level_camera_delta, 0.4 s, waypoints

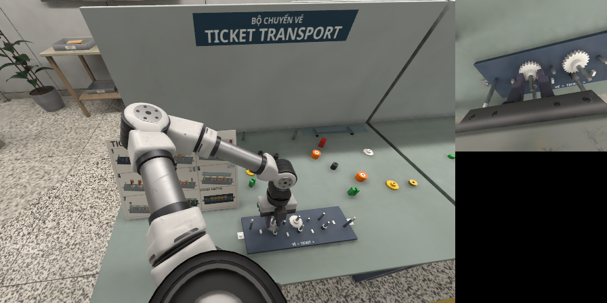R 156 615 248, 3 98 -21, 99 0 12, 27. Base. Camera 1470, 0 72 69, 100 0 0

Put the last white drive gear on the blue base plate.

R500420500500500500500 B500500500
